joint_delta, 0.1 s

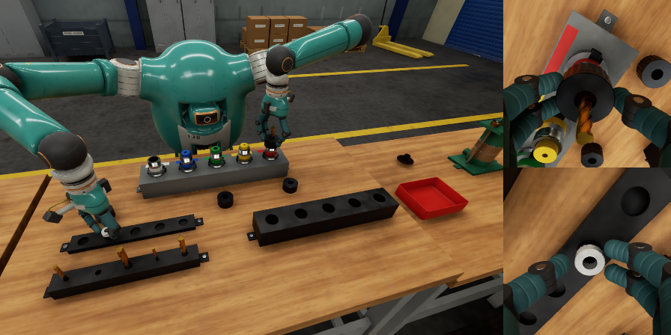R joints 115 79 -92 99 -78 79 1, 522 -288 41, 0 0 -100, -73 -68 0, 28, tips 0 -23 145, 12 22 146, -12 22 146. L joints 143 83 -99 134 -65 79 102, 352 189 131, 1 0 -100, 89 46 1, 38, tips 0 27 145, 12 -27 146, -12 -27 146. Torso joints 408. Base. Camera 969 -61 549, -74 22 -63, 26 96 3

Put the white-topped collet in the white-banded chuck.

R500500500500500500500498t500502500i500498500m500498500 L499500500500499500498485t500471488i500524492m500524492 B500500500
